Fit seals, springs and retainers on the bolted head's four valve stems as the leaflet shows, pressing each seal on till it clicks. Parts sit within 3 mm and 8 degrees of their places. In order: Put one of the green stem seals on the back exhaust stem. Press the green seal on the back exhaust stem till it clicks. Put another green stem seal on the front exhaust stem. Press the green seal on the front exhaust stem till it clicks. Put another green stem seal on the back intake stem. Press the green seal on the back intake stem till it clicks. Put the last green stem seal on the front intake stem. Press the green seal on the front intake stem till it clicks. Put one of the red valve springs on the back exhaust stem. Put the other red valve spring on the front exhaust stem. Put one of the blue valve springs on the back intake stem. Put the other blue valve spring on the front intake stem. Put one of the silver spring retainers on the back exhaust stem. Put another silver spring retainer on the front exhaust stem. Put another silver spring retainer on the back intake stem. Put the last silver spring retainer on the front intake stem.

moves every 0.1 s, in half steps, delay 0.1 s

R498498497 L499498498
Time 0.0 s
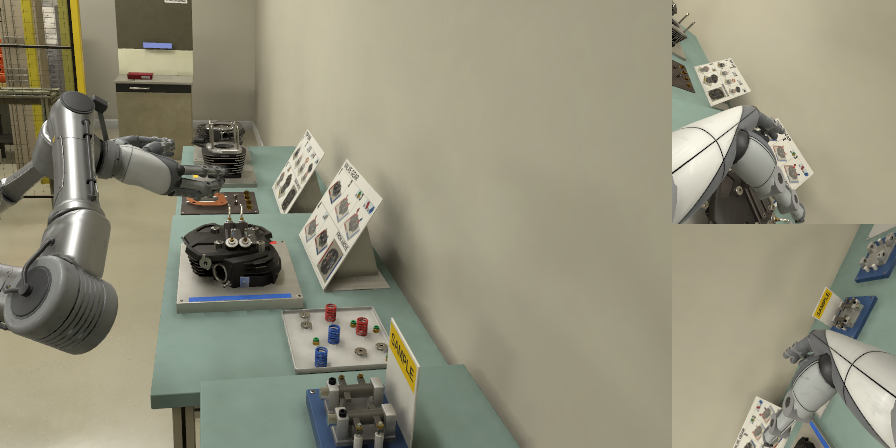C520 R437576539544505590581540458104t509490633i525612635m507613635r489613631e416596432 L383607676592499461461502408104t509510633i525388635m506387635r489387631e257659671

R498496497 L499494498
R499486498e501490502 L498486497e501488502
R499474498e501478502 L498474497e500476500
R498464497e500464500 L498462497e502464499
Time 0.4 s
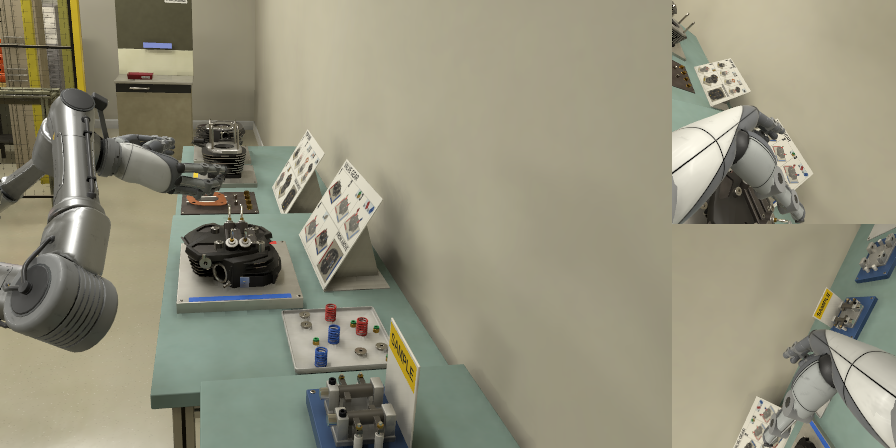C520 R437574539544505590581540458104t509490633i525612635m507613635r489613631e416595432 L383605676592499461461502408104t509510633i525388635m506387635r489387631e257659672

R498456497e500458500 L498454497e503456500
R498444497e501450502 L498444497e503450505
R497442500e502450503 L499442498e505448507
R499446498e501452502 L499444498e505450507
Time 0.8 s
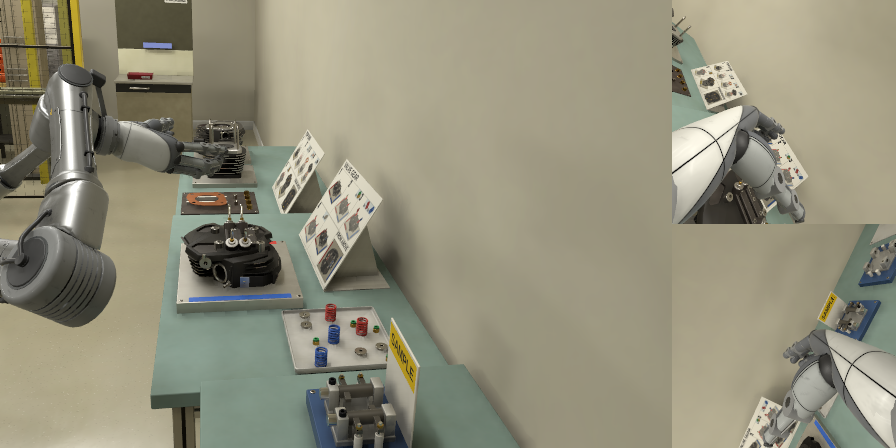C520 R437564539544505589581540458104t509490633i525612635m507613635r489613631e416586432 L383595675592499461461502408104t509510633i525388635m506387635r489387631e257650672

R499456498e500458500 L499454498e501456502
R498456497e500460500 L498456497e500458500
R498456497e500458500 L498456497e500458500
R498452497e500456500 L498452497e501454502
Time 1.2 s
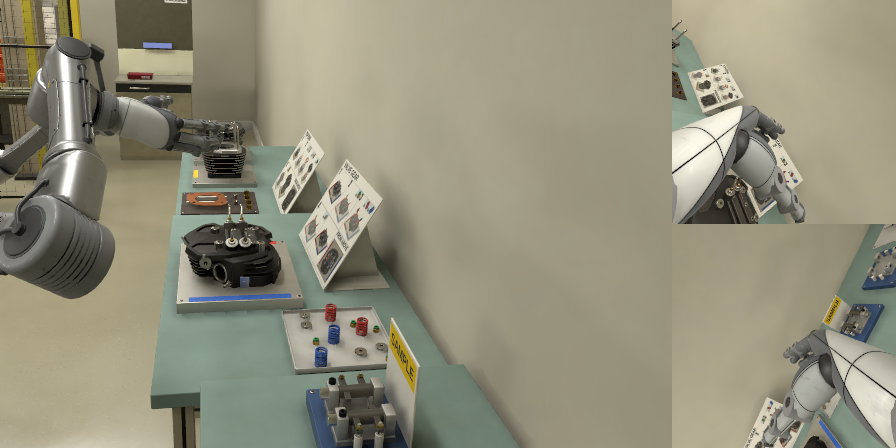C520 R437554539544505590581540458104t509490633i525612635m507613635r489613631e417577432 L383586676592499461461502408104t509510633i525388635m506387635r489387631e258640672

R498454497e500456500 L499452498e501456502
R496454498e500456500 L499452498e503456500
R498456497e500458500 L499454498e502456499
R498454497e500456500 L498454497e500454500
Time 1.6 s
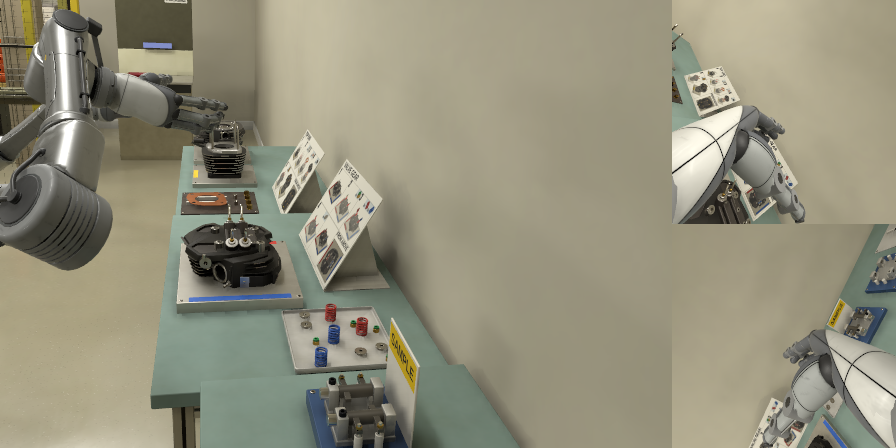C520 R437545539544505590581540458104t509490633i525612635m507613635r489613631e416567432 L383576676592499461461502408104t509510633i525388635m506387635r489387631e258631672

R498452497e500456500 L498452497e500454500
R498452497e500454500 L496452498e501454502
R498454497e500458500 L496454498e501456502
R498458497e501460502 L498456497e501458502
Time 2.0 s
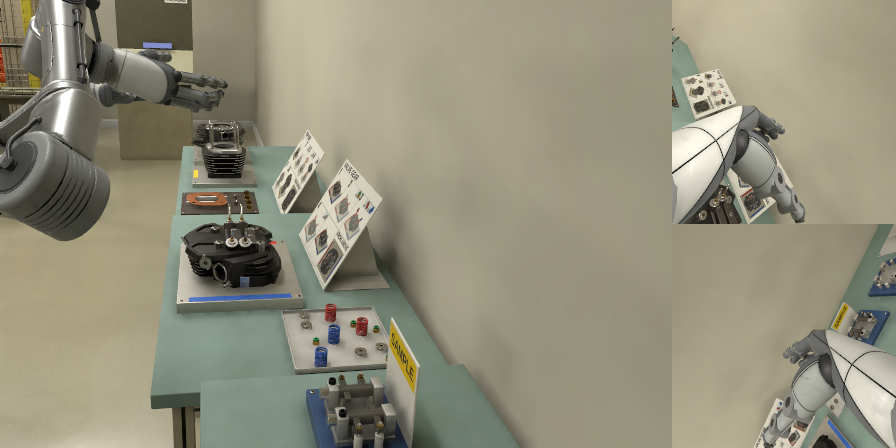C520 R437535539544505589581540458104t509490633i525612635m507613635r489613631e416558432 L383567676592499461461502408104t509510633i525388635m506387635r489387631e258621672

R499460498e500462500 L499460498e502460499
R499470498e500466497 L499468498e498464494
R498482497e500480497 L498480497e499478496
hold
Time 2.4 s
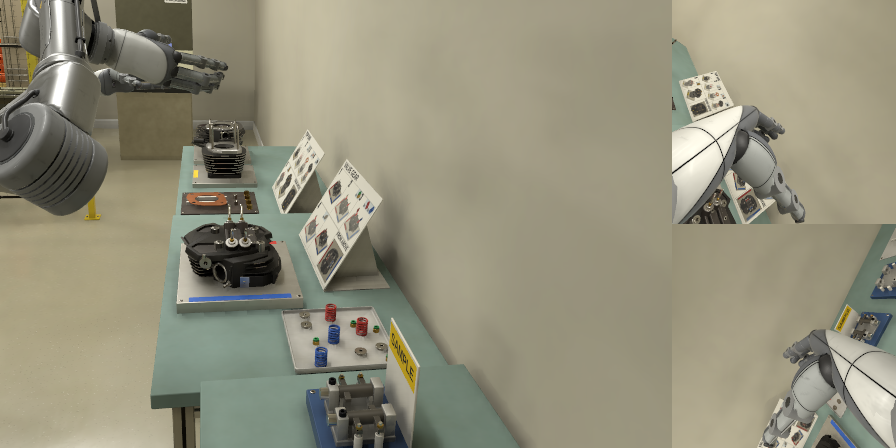C520 R437529539544505590581540458104t509490633i525612635m507613635r489613631e416550432 L383560676592499461461502408104t509510633i525388635m506387635r489387631e257613672

hold
hold
hold
hold
B501499498
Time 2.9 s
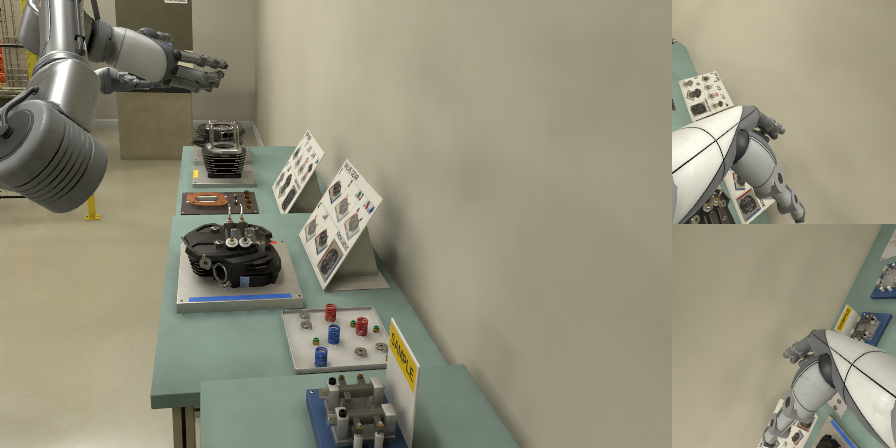C520 R437528539544505590581540458104t509490633i525612635m507613635r489613631e416549432 L383560676592499461461502408104t509510633i525388635m506387635r489387631e257612671

B503496491
B507491479
B511485466
R505500489 B515479454
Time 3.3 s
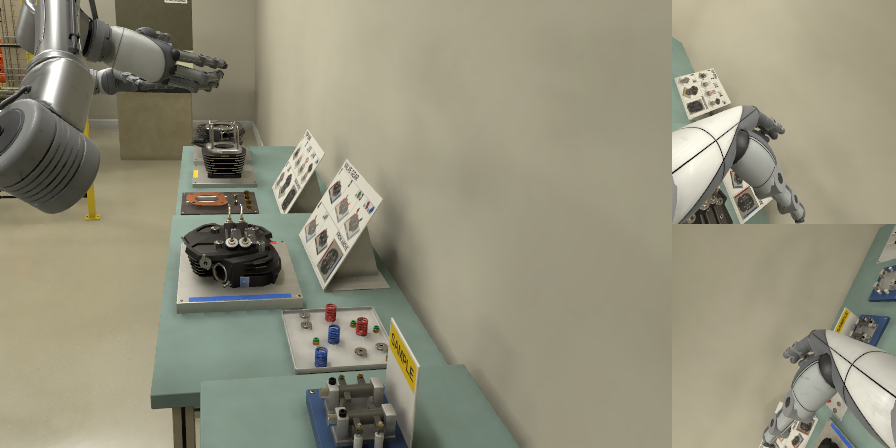C520 R438528535547505588580540455104t509490633i525612635m507613635r489613631e415549427 L388560673591499459459502409104t509510633i525388635m506387635r489387631e263612671

B519474443
B521469434
B523466427
B524464423
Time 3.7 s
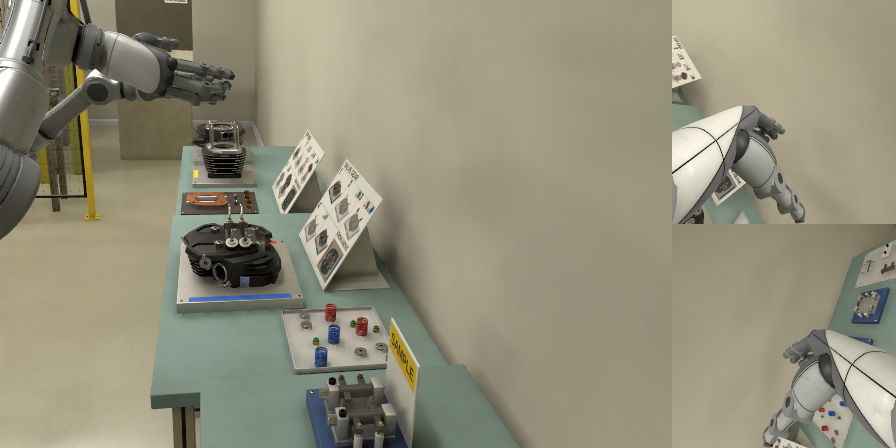C520 R447528504560505580572540443104t509490633i525612635m507613635r489613631e406549402 L419560649584499445445502416104t509510633i525388635m506387635r489387631e294612668

B525463419
B525463419
B525464420
B524465425
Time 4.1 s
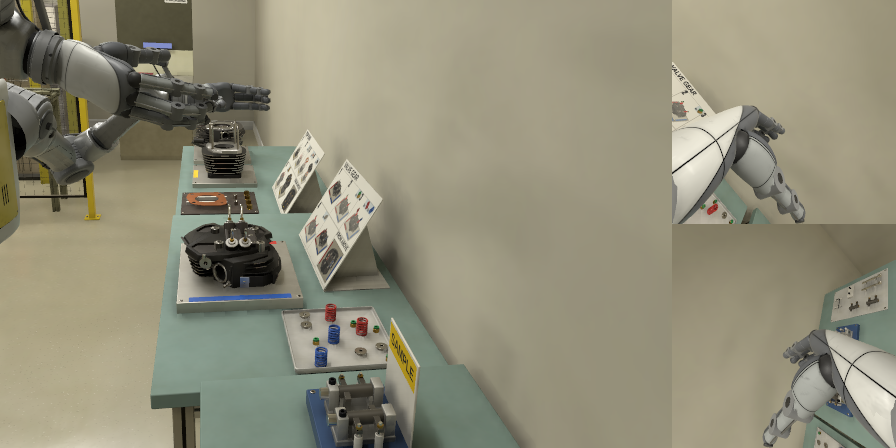C520 R449528460576505564558540429104t509490633i525612635m507613635r489613631e387549370 L454560607569499428428502431104t509510633i525388635m506387635r489387631e337612653

B522468431
B519472440
B516477449
B513482460
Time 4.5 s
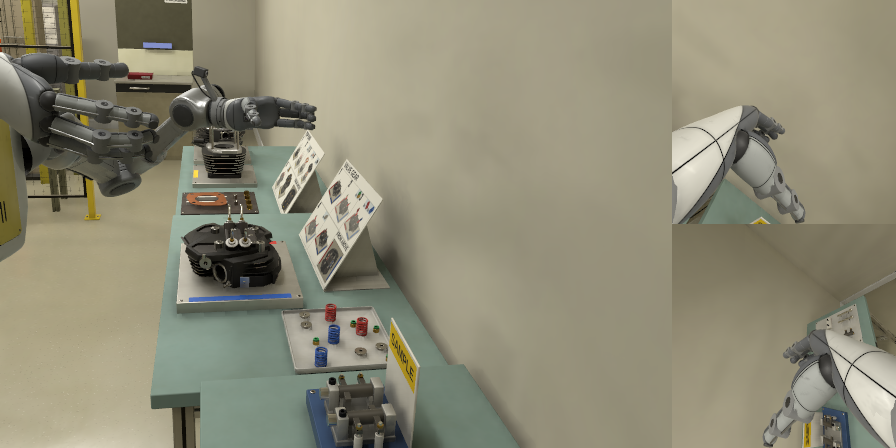C520 R443528421588505548542540419104t509490633i525612635m507613635r489613631e364548346 L477559564553499415415502447104t509510633i525388635m506387635r489387631e371612633

B509488473
B504494487
hold
hold
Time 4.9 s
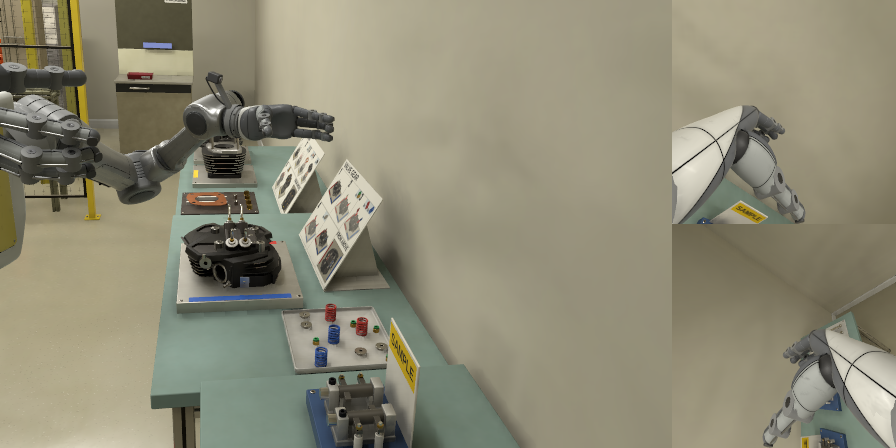C520 R438528404591505540535540416104t509490633i525612635m507613635r489613631e353548337 L484559544546499411411502454104t509510633i525388635m506387635r489387631e384612623

hold
hold
hold
hold
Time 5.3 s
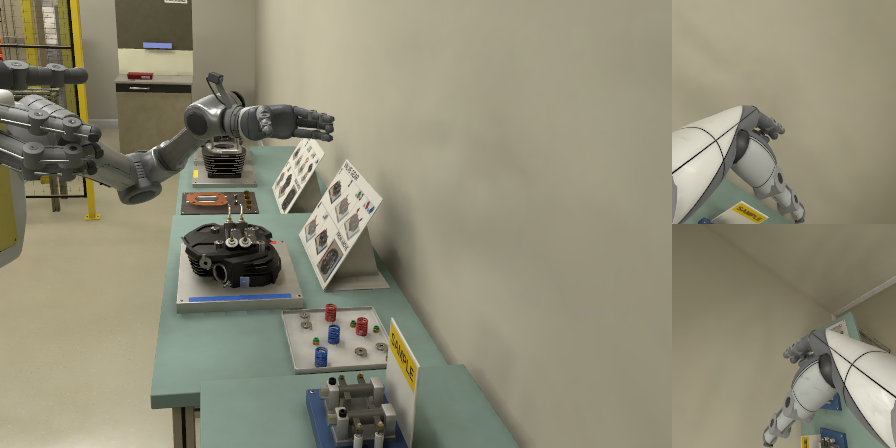C520 R438528406591505540535540415104t509490633i525612635m507613635r489613631e353549337 L484560546546499411411502454104t509510633i525388635m506387635r489387631e384612623

hold
hold
hold
hold
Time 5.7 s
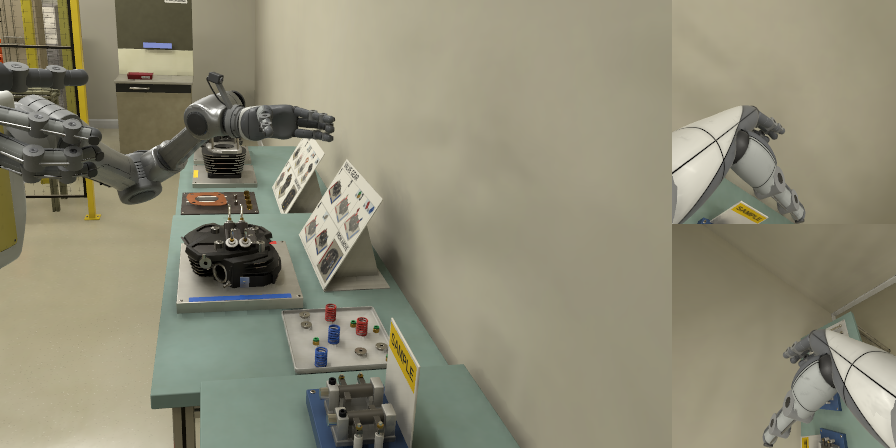C520 R438528406591505540535540415104t509490633i525612635m507613635r489613631e353549337 L484559545546499411411502454104t509510633i525388635m506387635r489387631e384612623

hold
Li498500500m499510500r500504501
Li495500500m499537491r499525499
Li493500500m499558467r499561478
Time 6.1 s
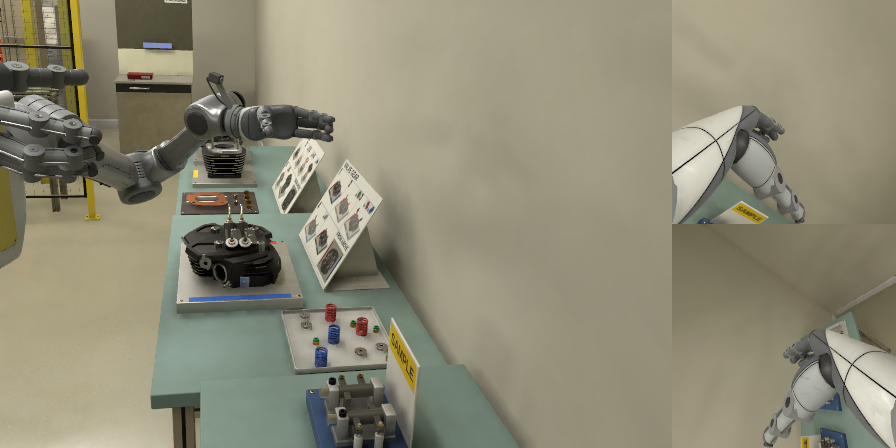C520 R438528406591505540535540415104t509490633i525612635m507613635r489613631e353549337 L484559545546499411411502454103t509510633i524387635m506394635r489390632e384612623

Li494500500m501550450r500563450
Lr502538445
Lm501507479r502509464
Lm501502492r501499488
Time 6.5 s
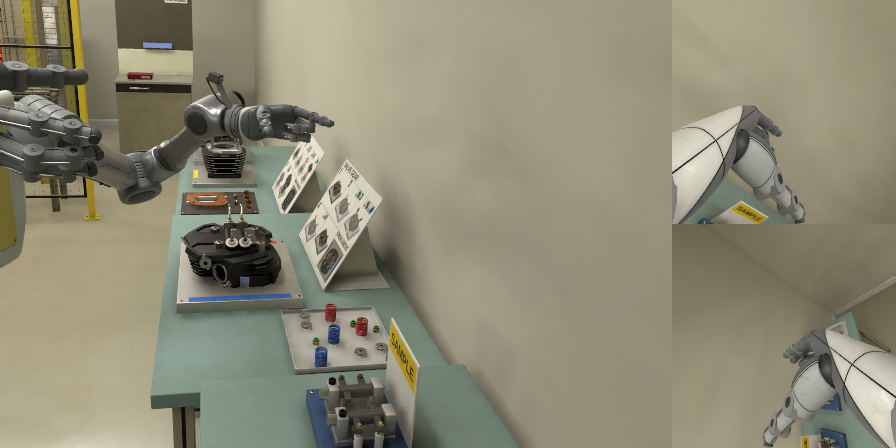C520 R438528406591505540535540415104t509490633i525612635m507613635r489613631e353549337 L484559545546499411411502454074t509510633i517388634m506452586r489457579e384612623

Lr500500496
Lm500500498
hold
Lr500500499
hold
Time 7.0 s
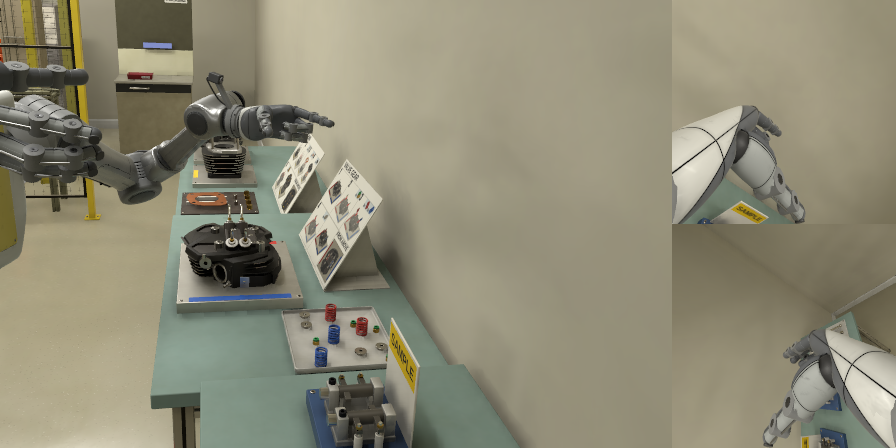C520 R438528406591505540535540415104t509490633i525612635m507613635r489613631e353549337 L484559545546499411411502454074t509510633i517388634m507453580r489457571e384612623

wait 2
L495494496496502501500
L492488489488506504500e506498501
L486482480479512505500e507494503
L480474472469518508500e508490504
L474466467457522511500e510490503
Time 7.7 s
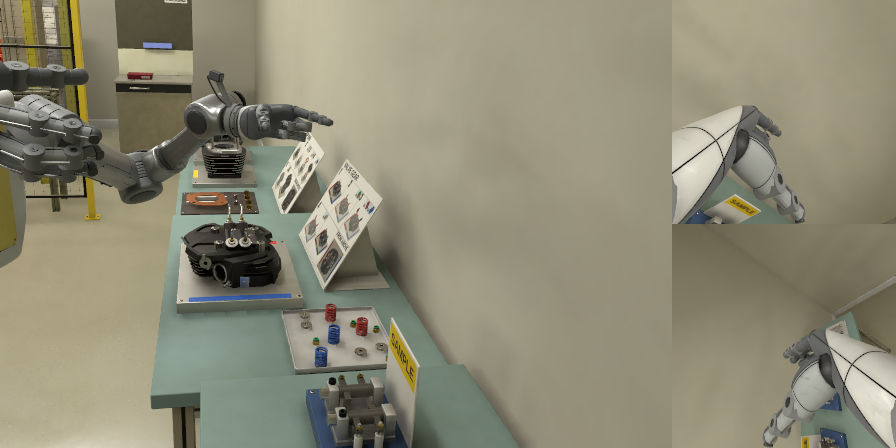C520 R438528406591505540535540415104t509490633i525612635m507613635r489613631e353549337 L483557543542493410409496458074t509510633i517388634m507453580r489457571e385612623

L472458464447526518500e513486505
L468452466436532524500e513486505
L469446470428536529500e515484504
L471442476421540537500e516482506
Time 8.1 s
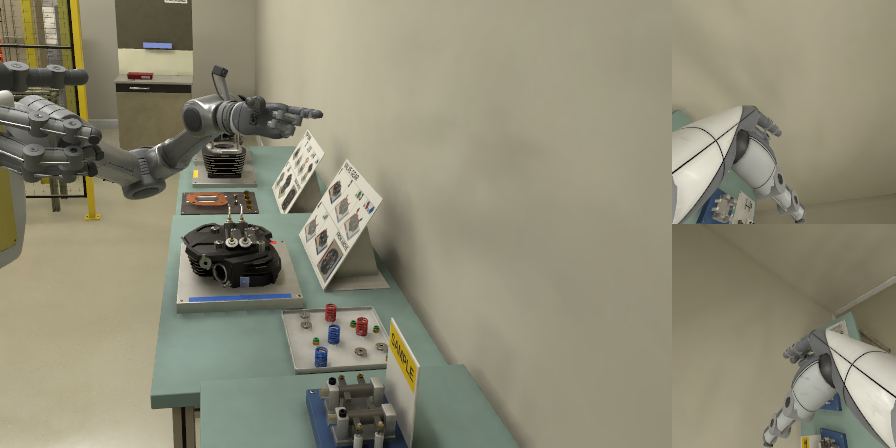C520 R438528406591505540535540415104t509490633i525612635m507613635r489613631e353549337 L477548536529464411406473481074t509510633i517388634m507453580r489457571e387609624

L477440485412544545500e519480506
L485442496405548553500e519480506
L497446507398550560500
L513456518394550568500
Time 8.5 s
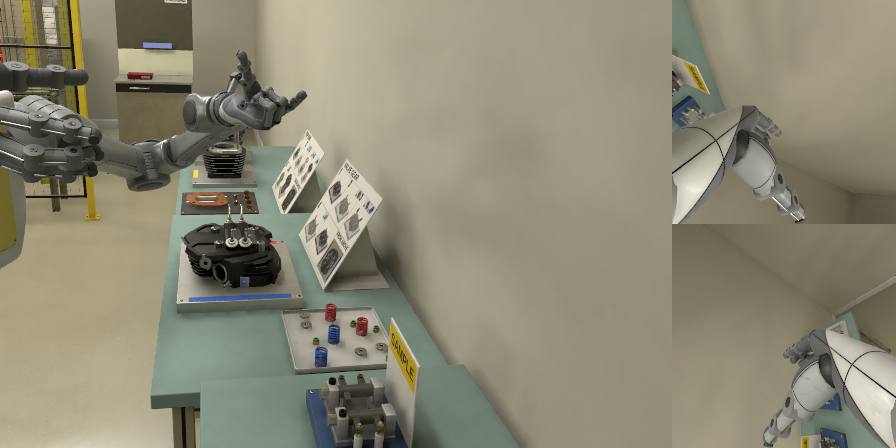C520 R438528406591505540535540415104t509490633i525612635m507613635r489613631e353549337 L472535534524424439421448534074t509510633i517388634m507453580r489457571e390604625

L529470526391550575500
L545486532388550580500e524474503
L559506534384546585500e526474501
L569526535379542589500e525470504
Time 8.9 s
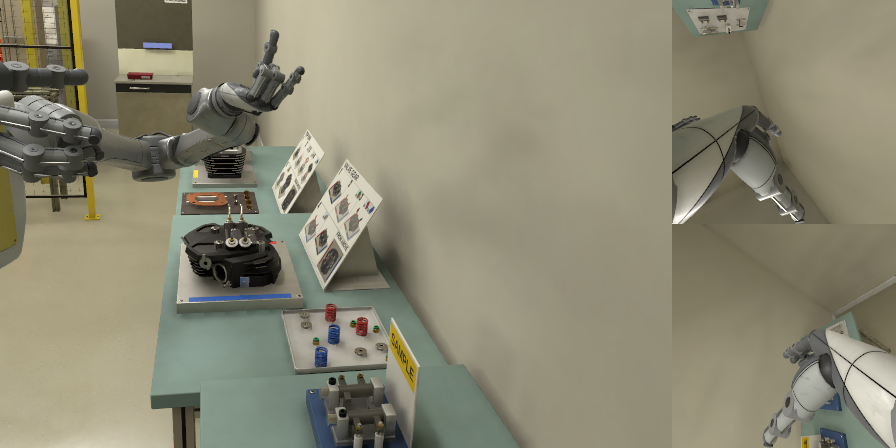C520 R438528406591505540535540415104t509490633i525612635m507613635r489613631e353549337 L480528541556418491469469590074t509510633i517388634m507453580r489457571e394600626

L576552534378536591500e524470503
L576572534377528590500e521466505
L572592532379518589500e520464503
L564608531379506586500e521464502
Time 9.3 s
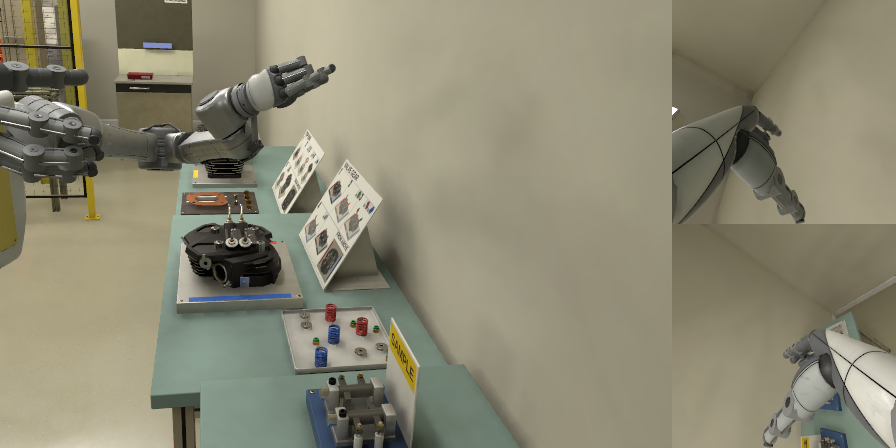C520 R438528406591505540535540415104t509490633i525612635m507613635r489613631e353549337 L497540550595476519492543590074t509510633i517388634m507453580r489457571e399594627

L555622529383494584500e523464501
L542632531389482579500e520460503
L527636535397470576500e520460500
L512636538407458569500e520462500
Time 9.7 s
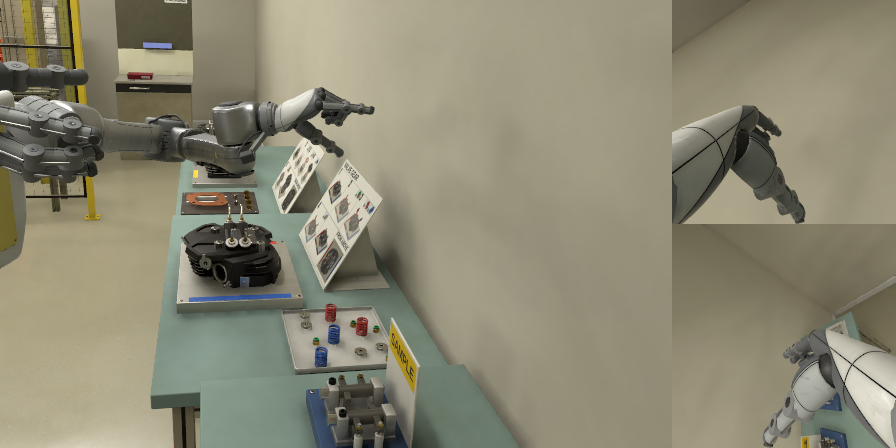C520 R438528406591505540535540415104t509490633i525612635m507613635r489613631e353549337 L510567556588547509452582532074t509510633i517388634m507453580r489457571e402588627

L496632540419450562500e518460502
L484626543429444555500e520464498
L472618547440440550500e518466497
L463604548454438542500e519466496
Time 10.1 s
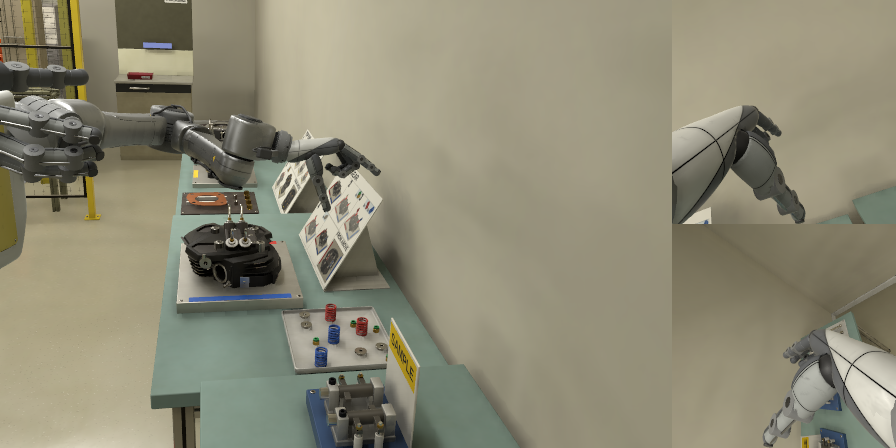C520 R438528406591505540535540415104t509490633i525612635m507613635r489613631e353549337 L510597563558581491422552466074t509510633i517388634m507453580r489457571e404582628

L456592549465438537500e519468496
L454580545474442533500e519472496
L453566541483448527500e517476496
L455552537489456523500e517474496
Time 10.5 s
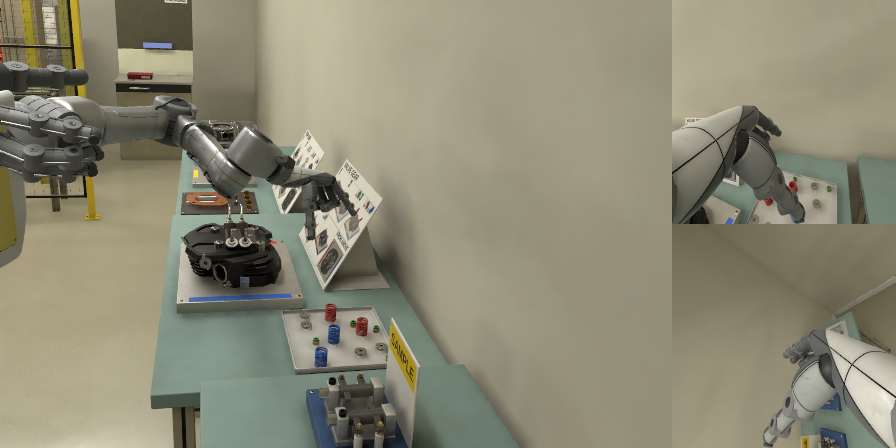C520 R438528406591505540535540415104t509490633i525612635m507613635r489613631e353548337 L501617573540591486437517425074t509510633i517388634m507453580r489457571e406577628

L459538532493462517500e512482496
L465530527496470512500e512486496
L476516517499478508500e512486496
L483512510500488507500
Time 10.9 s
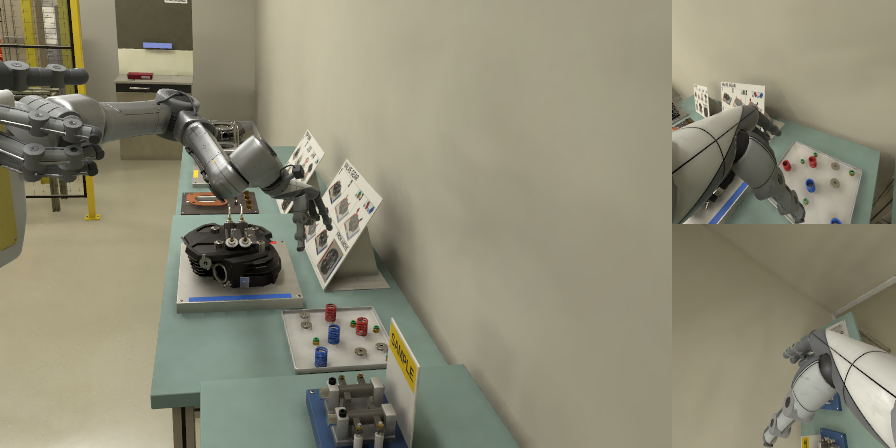C520 R438528406591505540535540415104t509490633i525612635m507613635r489613631e353548337 L493626580532594490459504409074t509510633i517388634m507453580r489457571e407573628

hold
hold
hold
hold
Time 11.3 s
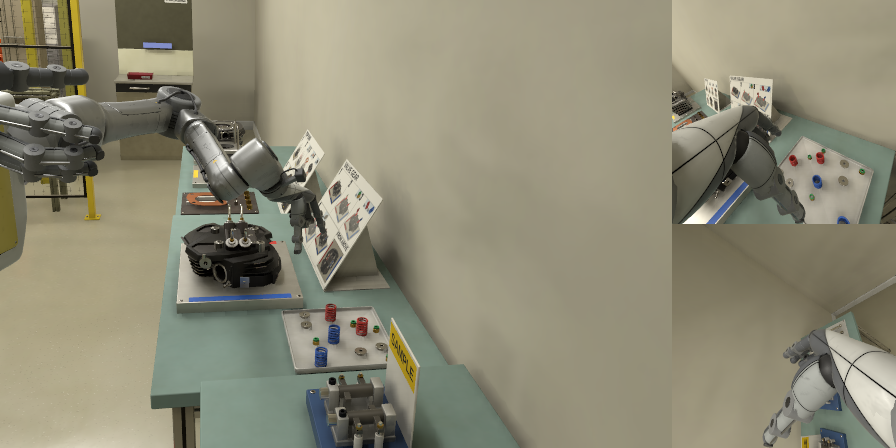C520 R438528406591505540535540415104t509490633i525612635m507613635r489613631e353549337 L491628581530595492464503407074t509510633i517388634m507453580r489457571e408572627

hold
L496496501
L494494499
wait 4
L497502500t501496500i500507501
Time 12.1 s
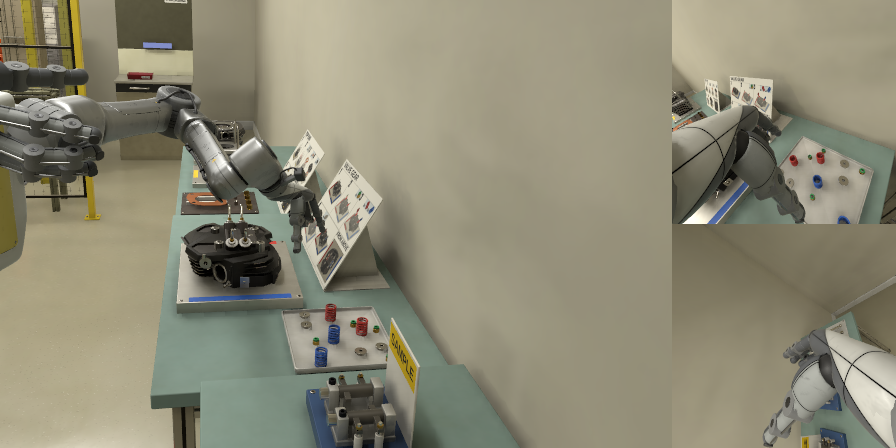C520 R438528406591505540535540415104t509490633i525612635m507613635r489613631e353549337 L491628581530595492464503407074t509510633i517388634m507453580r489457571e408572628

L497508500t501492501i499511501
L497514500t502490501i500512501
L497518500t502490500i500510500
L496524501t502490500i500510497
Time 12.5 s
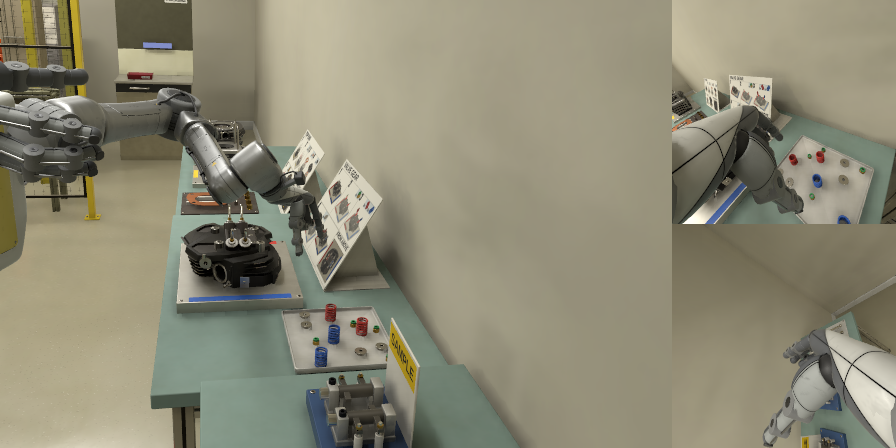C520 R438528406591505540535540415104t509490633i525612635m507613635r489613631e353549337 L491630581530595492463503407058t510501634i516400635m507453580r489457571e408573627

L496530501t502490496i500511493
L496536501t503490493i500510490
L497540500t503490490i500509491
L499546498t502490492i500509495e503532493
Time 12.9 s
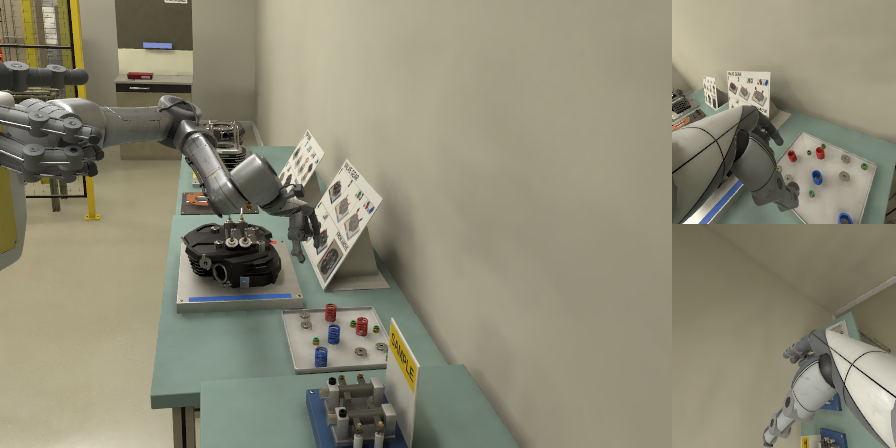C520 R438528406591505540535540415104t509490633i525612635m507613635r489613631e353549337 L491637581530595492464503407037t513487629i517415627m507453580r489457571e408578627

L497550500t502490495i501510498e501536492
L497550500t501492498i501511500e501536492
L497552500i501505500
L497550500t501496500i501505500
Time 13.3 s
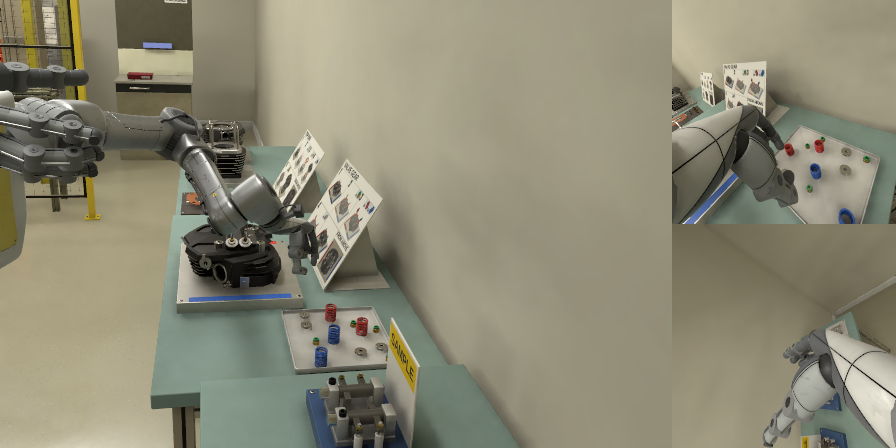C520 R438528406591505540535540415104t509490633i525612635m507613635r489613631e353549337 L491648581530595492464503407020t515476622i518427624m507453580r489457571e408585626

L497550500t500496500
L497550500
L497552500t501495500
L497550500t500498499i500503499e499534488
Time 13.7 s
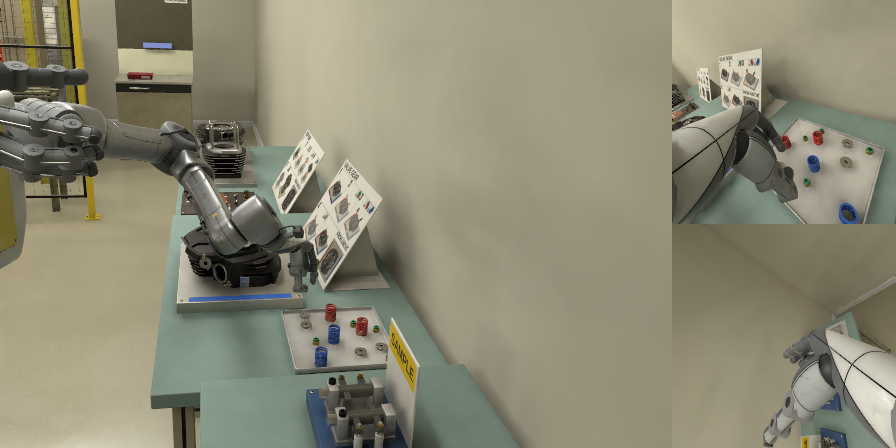C520 R438528406591505540535540415104t509490633i525612635m507613635r489613631e353549337 L491659581530595492463503407014t516472622i518430624m507453580r489457571e407593624

L496552501t500491498i501509497m500500497r500500498e498536487
L497550500t500498500i499500500m500500499r501500500e498534487
L497550500t500495499i500503499m500500499r500500499e498534487
L497544500t499502501i499495502m500500502r500500501e498532487
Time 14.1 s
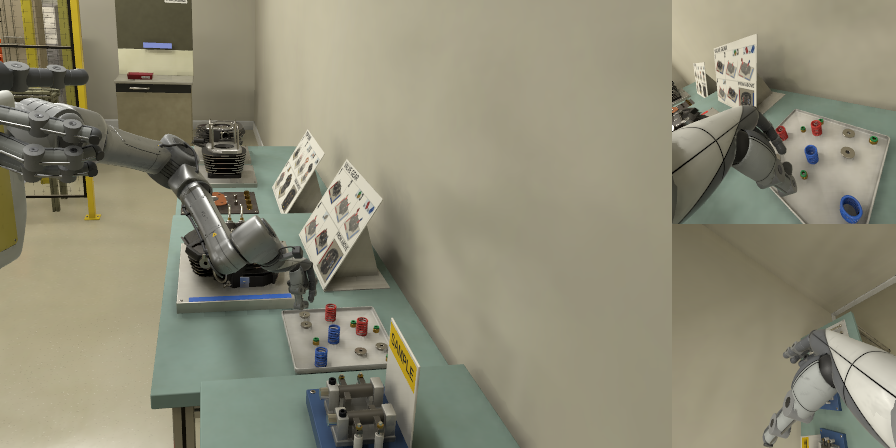C520 R438528406591505540535540415104t509490633i525612635m507613635r489613631e353548337 L491670581530595492464503407006t517466621i519434622m507453579r490457571e406600622

L497540500e499528488
L497532500
L497528500
L496522501500498500500
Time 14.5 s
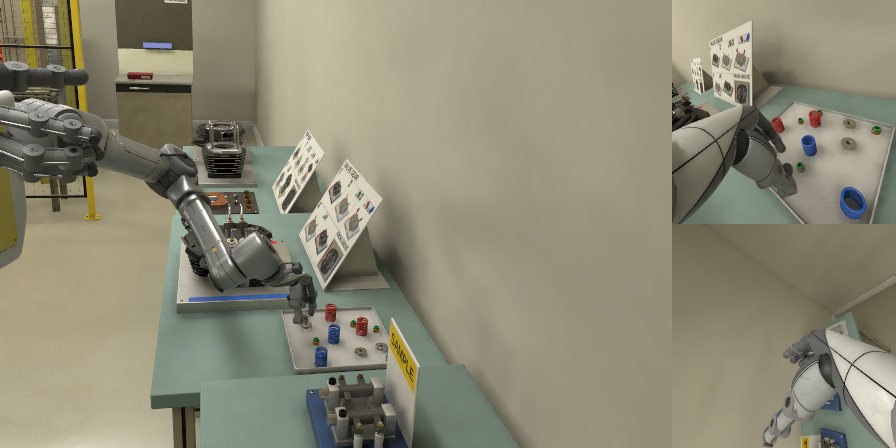C520 R438528406591505540535540415104t509490633i525612635m507613635r489613631e353549337 L491679581530595492463503407009t517467622i518431624m507453580r489457571e405606620

L497518500
L497512500
L497510500
hold
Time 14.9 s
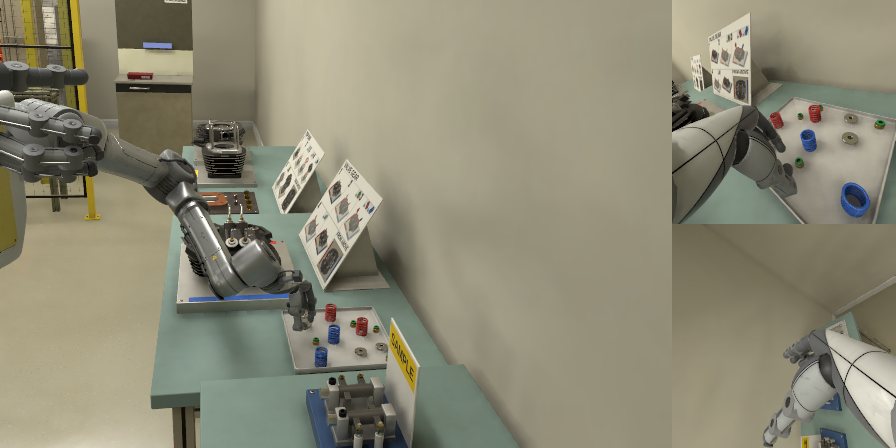C520 R438528406591505540535540415104t509490633i525612635m507613635r489613631e353549337 L491682582529595492464503407010t517467622i518431624m507453580r489457571e405609618

L497502500
hold
hold
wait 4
L510508500
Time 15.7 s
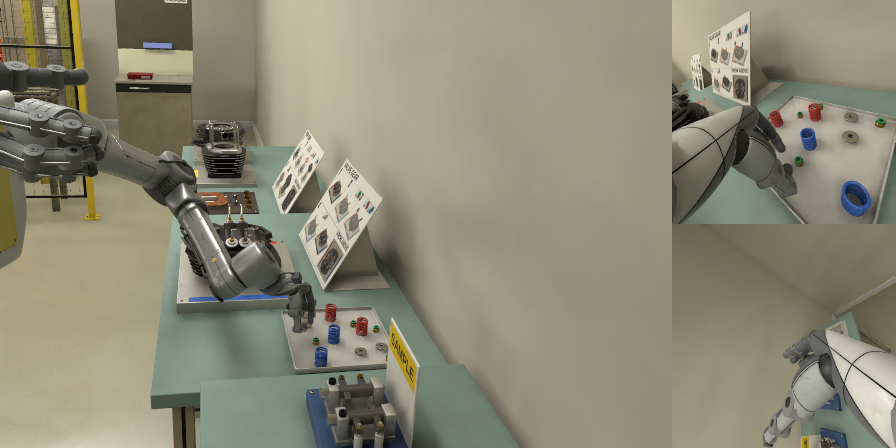C520 R438528406591505540535540415104t509490633i525612635m507613635r489613631e353549337 L491683582530595492464503407010t517467622i518431624m507453580r489457571e404610618

L520520503500502497500
L524532503
L521536502e513520481
L513532501
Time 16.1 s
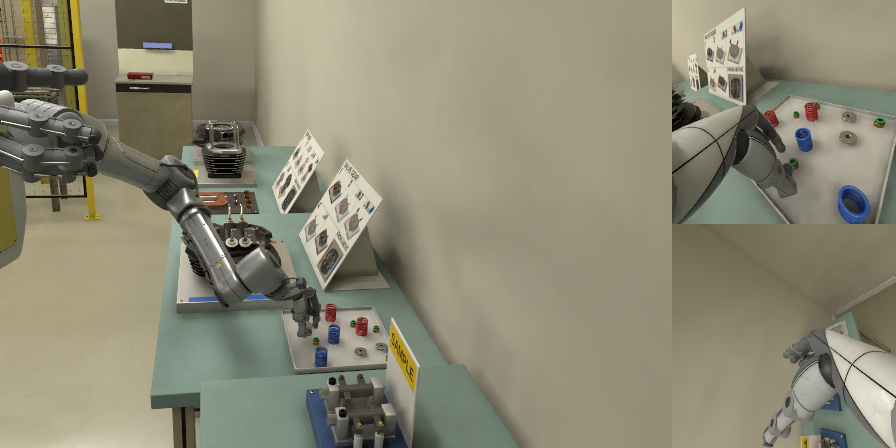C520 R438528406591505540535540415104t509490633i525612635m507613635r489613631e353549337 L494687582530595492463504407010t517467622i518431624m507453580r489457571e406613616

L506524501
L498518501
L497510500
hold
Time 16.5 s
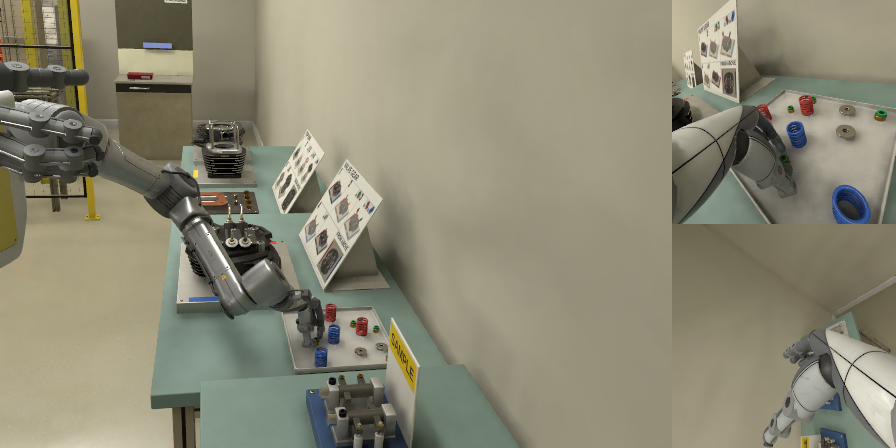C520 R438528406591505540535540415104t509490633i525612635m507613635r489613631e353548337 L497693582530595492463504407010t517468622i518431624m507453580r489457571e407616613

hold
Lt500498500i500502500
Lt501495500i501505500
Li501505500
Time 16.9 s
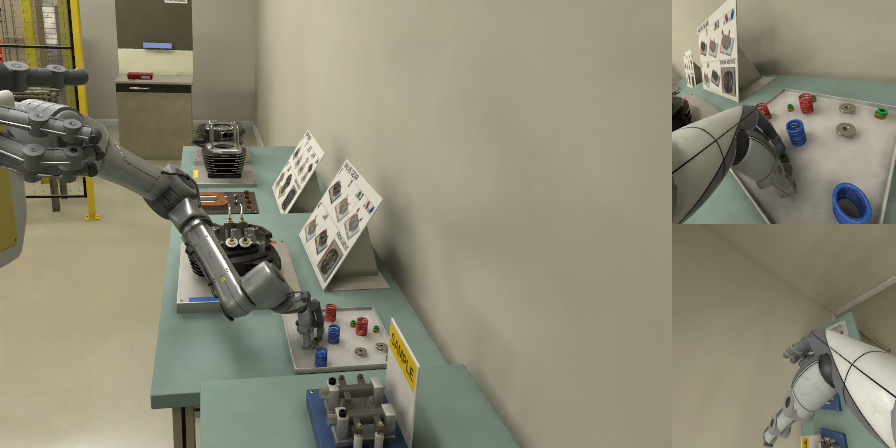C520 R438528406591505540535540415104t509490633i525612635m507613635r489613631e353548337 L497694582530595492463504407008t517467622i518431624m507453580r489457571e407616613

Lt501495500i501505500
Lt500499500i500501499
Lt500498499i500503498m500500498r500500498
Lm500500497r500500497
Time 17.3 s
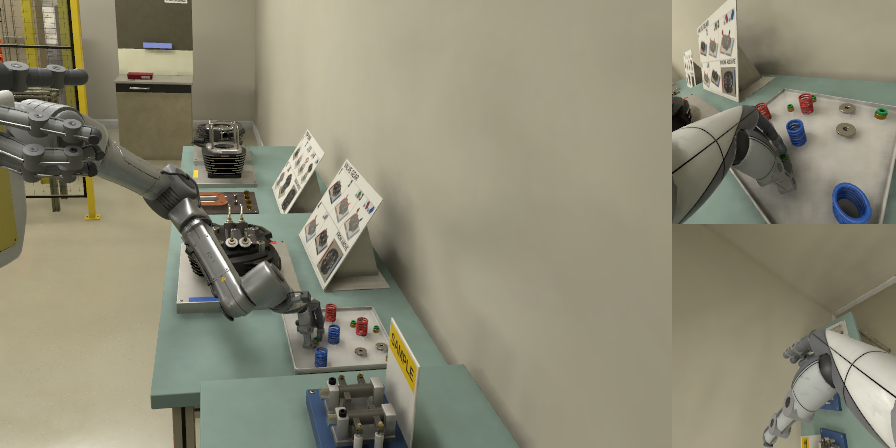C520 R438528406591505540535540415104t509490633i525612635m507613635r489613631e353548337 L496694582531595492463504407004t517464623i519434624m507453580r489457571e407616613

Lt500496499i500504499m500500496r500500497
Lm500500497r500499497
hold
hold
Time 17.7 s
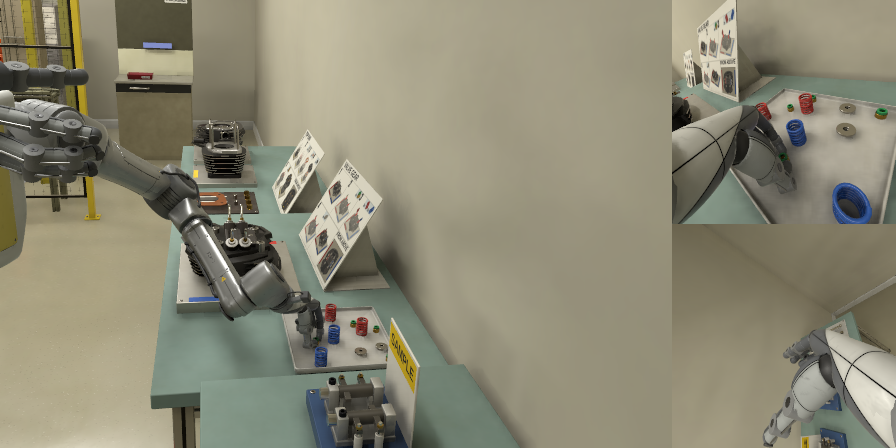C520 R438528406591505540535540415104t509490633i525612635m507613635r489613631e353548337 L497694582531595492463504407003t517463622i518435624m507453576r489456567e407616613

L497482500
L496462501
L489438505e502462523
L479422512e497444534
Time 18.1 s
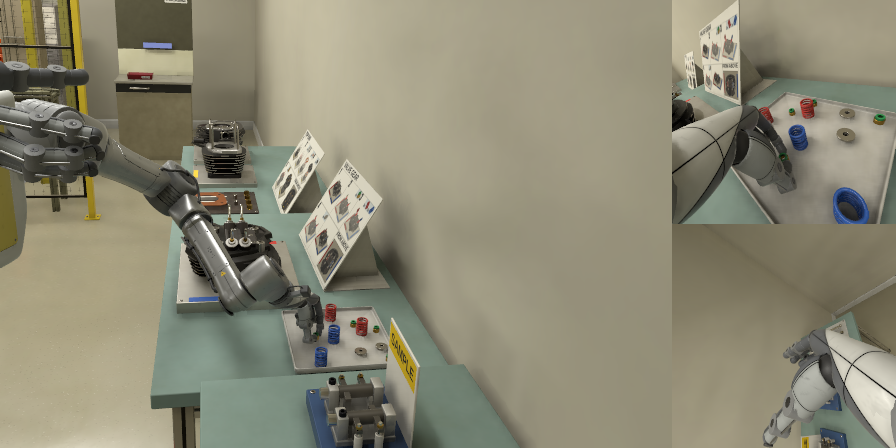C520 R438528406591505540535540415104t509490633i525612635m507613635r489613631e353548337 L496689582531595492464504407003t517463622i518435624m507453576r489456566e406614614

L463410524e484426546
L448408537498500501500t500497499m500500499e469406554
L436414548
L430420557497500500500
